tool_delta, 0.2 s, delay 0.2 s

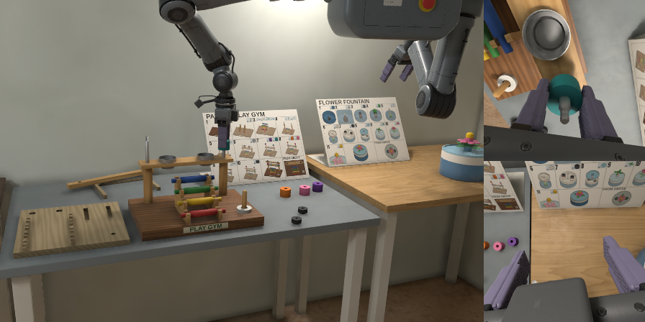R 576 180 1829, -25 87 43, 86 0 51, 94. L -49 394 1591, -1 100 0, 15 0 99, 38. Base. Camera 615, 1 28 96, 100 -3 0

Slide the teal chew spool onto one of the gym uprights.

R500500500 L500500530500500500463 B500500500
